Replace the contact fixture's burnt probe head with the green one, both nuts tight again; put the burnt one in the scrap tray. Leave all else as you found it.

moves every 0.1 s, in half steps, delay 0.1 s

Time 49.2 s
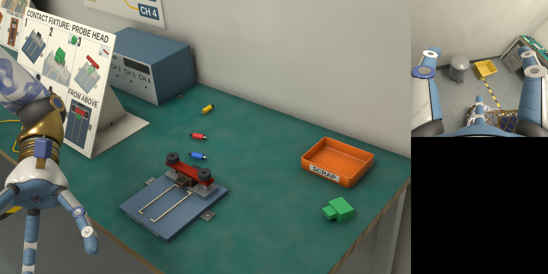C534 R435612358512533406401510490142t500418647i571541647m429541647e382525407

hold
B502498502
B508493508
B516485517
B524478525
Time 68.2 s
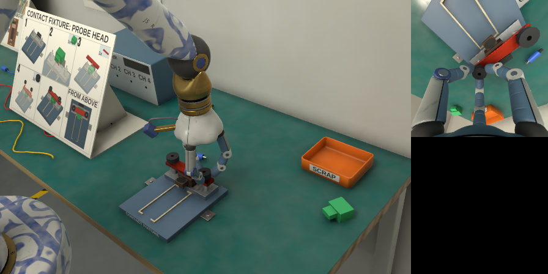C534 R489645436501600500522500598022t500480646i516510646m484509646e446523401

R498498500500386502500
R498498500502388500500
R498498500502390500500
R498498498500390500500
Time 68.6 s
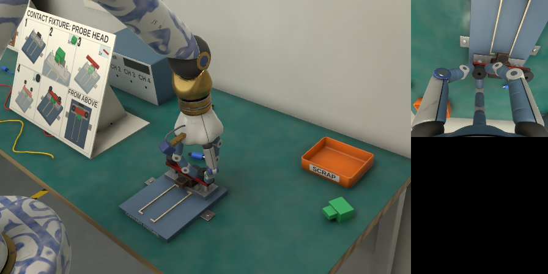C534 R489645436500600500441500581022t500480646i517510646m484509646e451523394

R498498498500390500500
R498498498500388500500
R500498498500388500500
R500498500502388500500
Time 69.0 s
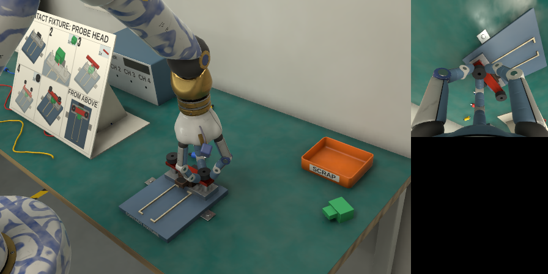C534 R489645436500600500401500512022t500480646i517510646m484509646e455525389

R500498500502388500500
R500498500500388500500
R500498500500396500500m516494492
R502498500502436500500
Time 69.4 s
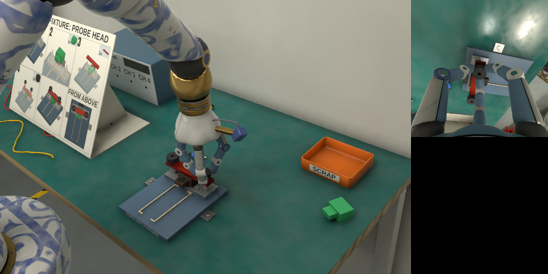C534 R488645436500600499424500435022t500480646i517510646m485510646e460528382

R502498500502476500500
R500498500500496500500
hold
Rt500508497i490492495m512494495
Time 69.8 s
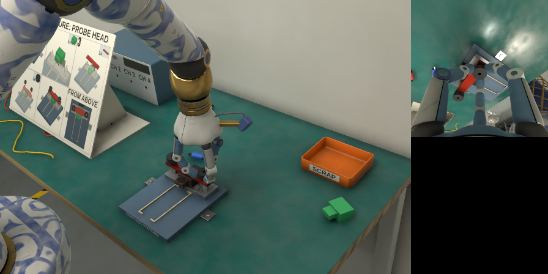C534 R489645436500600500439500421022t500481646i517510646m485510646e461529381

R500498500500504500500t500503499i496497498m504498498
R500496500500508500500t500499500i501500500m499500500
R500496500500526500500t500499500i501501500m499501500
R500498500500548500500t500498500i501501500m499501500
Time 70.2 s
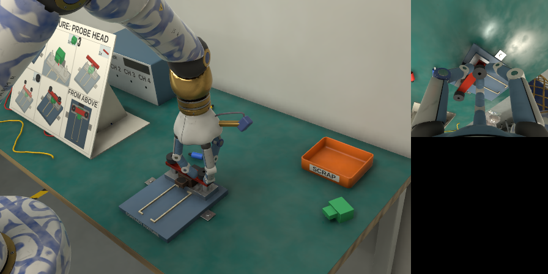C534 R489644436500600500435500424026t500479646i519511647m483511647e460528382

R500498500500576500500t500498499i502501499m499501499
R500498498500600500500t500495500i504502500m494503500
R498500500500610500500i504502500
R498500500498612500500m495502500
